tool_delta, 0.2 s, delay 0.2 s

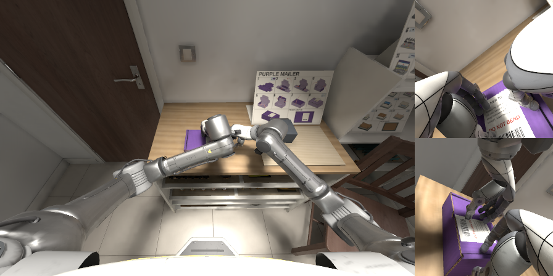R 109 576 446, -22 97 14, -80 -26 55, 15, tips 15 29 134, 17 73 135, 7 47 80, -11 43 71. L 9 563 465, -10 99 2, 19 4 -98, 36, tips 14 -25 134, 25 -77 135, 6 -77 135, -11 -77 131. Base. Head 0 50. Camera 1471, 0 77 64, 100 0 0

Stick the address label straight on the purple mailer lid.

R500499503500500500499t500500500i500499500m500500500r500500500 L500500506500500499501t500500500i500500500m500500500r500500500 B500500500 E501500
